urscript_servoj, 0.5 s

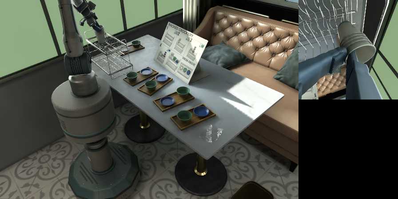R joints -56 9 121 -39 29 116, 385 395 1021, 50 19 -85, 36 84 40, 6. Torso joints 120. Base. Camera -389 -1217 1717, 46 64 -62, 78 -63 -7
servoj([-0.9839, 0.1559, 2.1074, -0.6879, 0.5055, 2.0190])
rq_move(239)
set_torso([0.120])
set_base([0.000, 0.000, 0.0000])

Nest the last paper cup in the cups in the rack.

servoj([-0.9684, 0.1351, 2.1526, -0.7205, 0.4646, 2.0491])
rq_move(235)
set_base([0.000, 0.000, 0.0001])
